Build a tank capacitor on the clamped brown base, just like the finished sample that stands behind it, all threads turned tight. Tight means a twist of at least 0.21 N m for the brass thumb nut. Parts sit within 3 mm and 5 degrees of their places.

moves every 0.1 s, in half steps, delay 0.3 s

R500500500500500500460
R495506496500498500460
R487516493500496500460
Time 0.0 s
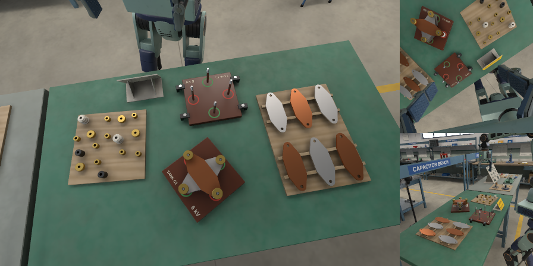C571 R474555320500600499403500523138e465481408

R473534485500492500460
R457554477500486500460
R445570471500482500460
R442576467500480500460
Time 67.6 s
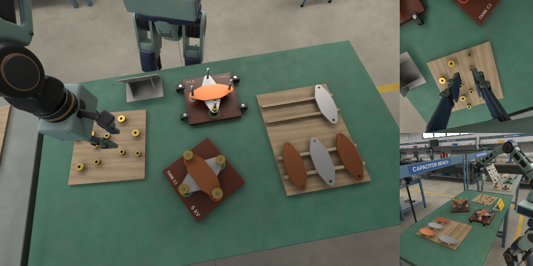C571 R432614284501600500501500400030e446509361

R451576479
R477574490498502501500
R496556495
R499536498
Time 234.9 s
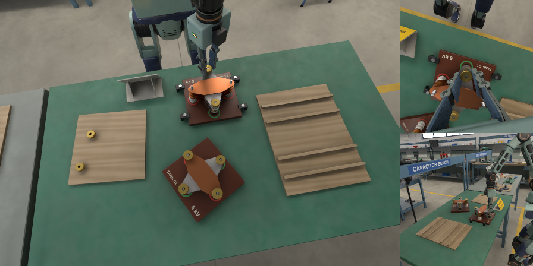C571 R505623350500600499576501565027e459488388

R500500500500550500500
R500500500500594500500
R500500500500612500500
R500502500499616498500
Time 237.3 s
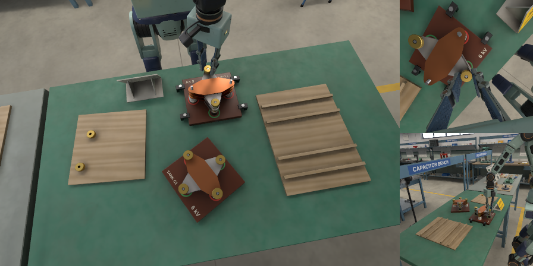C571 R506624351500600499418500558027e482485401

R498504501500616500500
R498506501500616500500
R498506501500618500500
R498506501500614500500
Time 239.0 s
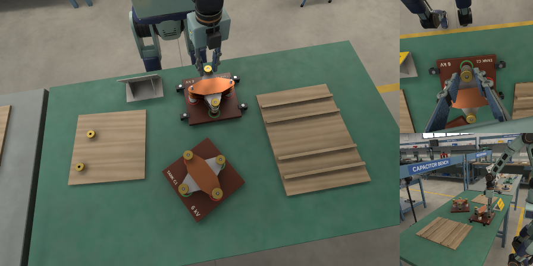C571 R506625350501600499594500533037e496488407

R500500497500384500500
R500500500500384500500
R500500500500384500500
R500500500500384500500
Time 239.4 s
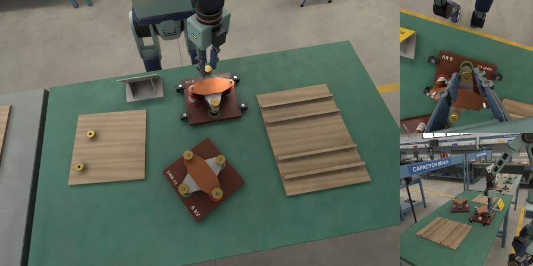C571 R506624351500600499561500580037e492486405

R500500500500382500500
R500500500500384500500
R500498500500382500500
R500498500501384502500
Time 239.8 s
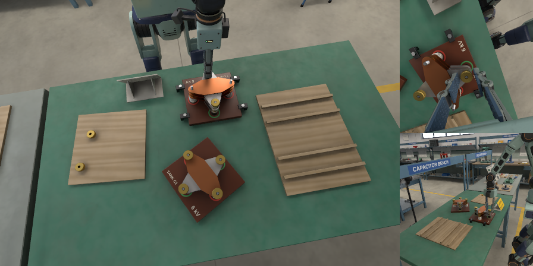C571 R506624351500600499488501599037e488486403

R500500500501382502500
R500500500500384500500
R500500500500386500500
R500500500500382500500
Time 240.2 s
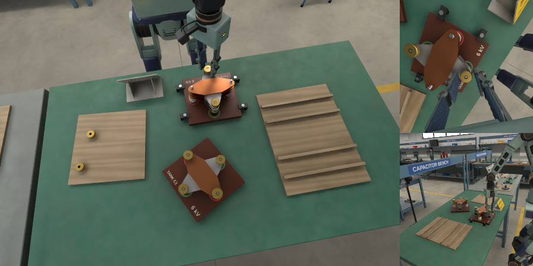C571 R505624351500600499415501553037e483485401

R500500500500384500500
R500500500501384502500
R500500500501386502500
R500500500500382500500
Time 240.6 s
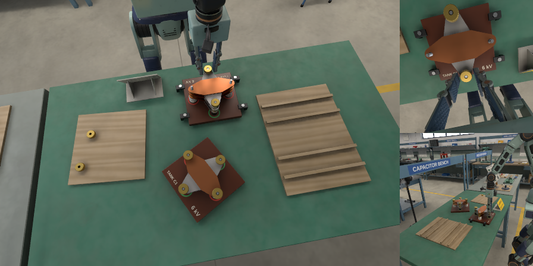C571 R506624351500600499405500468037e479485399

R500500500500384500500
R500500500500384500500e488502494
R500500500500384500500
R500498500500384500500
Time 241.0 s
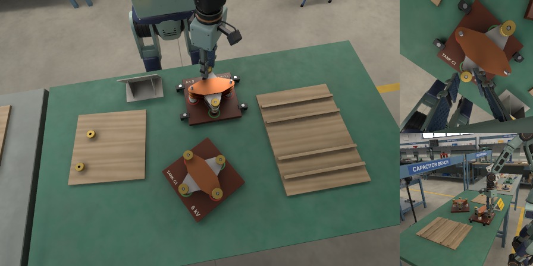C571 R505624351500600499476499403037e474485396

R498500501500384500500
R500500500500386500500
R500500500500384500500
R500500500500382500500
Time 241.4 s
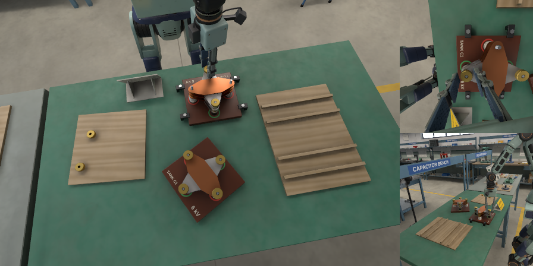C571 R505624351500600499551499414037e471486395

R500500500500384500500
R500500500500386500500
R500500500500386500500
R500500500500410500500e465510481
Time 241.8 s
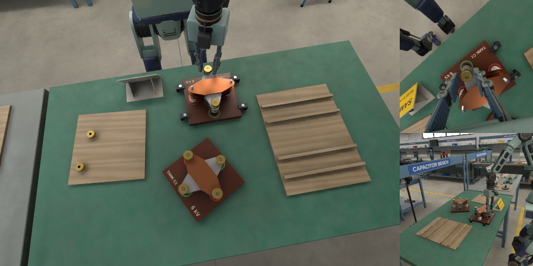C571 R505624351500600499600500497037e465487391

R500500500500458500500
hold
hold
hold
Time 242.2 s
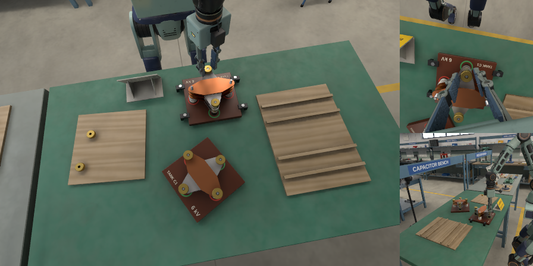C571 R505624351500600499577500564037e459489387

hold
R500500500500500500463
hold
hold
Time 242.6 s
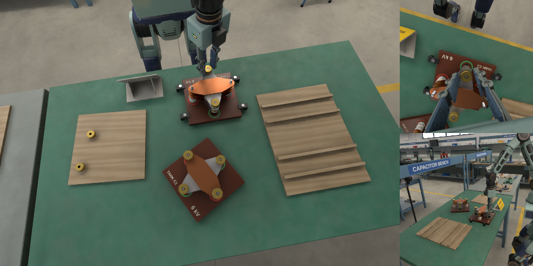C571 R505624351500600499576500565037e459489387

hold
hold
hold
R500500500500526500500
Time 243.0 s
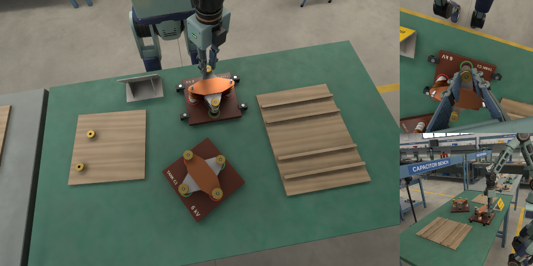C571 R505624351500600499576500565027e459489387

R500500500500572500500
R500500500500604500500
R500500500500614500500
R500500500500612500500
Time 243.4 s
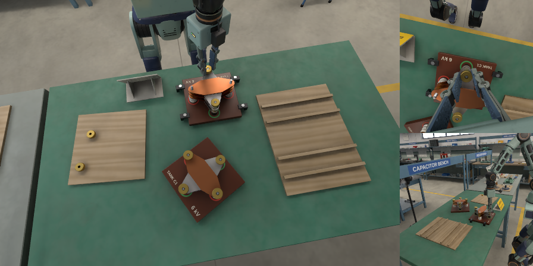C571 R505624351500600499585500553027e460488388

R500500500500612500500
R500500500500614500500
R500500500500612500500
R500500500500612500500
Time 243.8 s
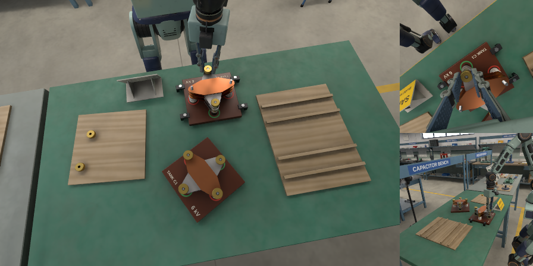C571 R506624351500600499592500460027e467486392

R500500500500614500500
R500502500500614500500
R499502498500614500500
R497502500500612500500
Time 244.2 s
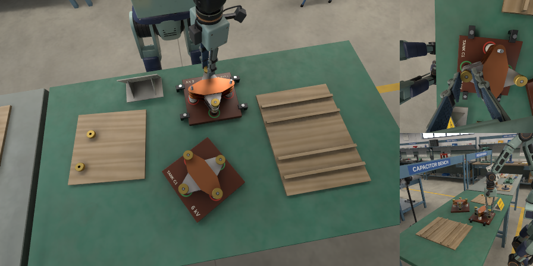C571 R506624351500600500529499404027e471486394

R497502500500612500500
R498502501500612500500
R498502501500614500500
R498502501500614500500
